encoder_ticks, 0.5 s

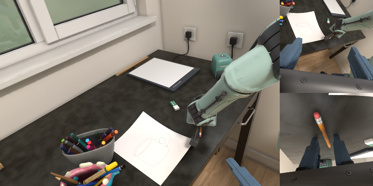R joints -49 60 -67 126 -12 26 122, 235 -325 21, -22 -61 -76, 94 -34 0, 30. L joints 4 15 -3 101 49 74 81, 363 84 289, 0 -91 -41, -92 -15 35, 94. Torso joints 291. Camera 424 243 576, 5 -83 -56, -99 3 -13
1495,2736,1289,3482,1912,2340,3431,30,2097,2216,2017,3199,2609,2894,2970,94,291

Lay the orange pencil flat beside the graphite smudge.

1492,2772,1293,3470,1918,2353,3447,0,2097,2217,2017,3199,2609,2894,2970,94,291
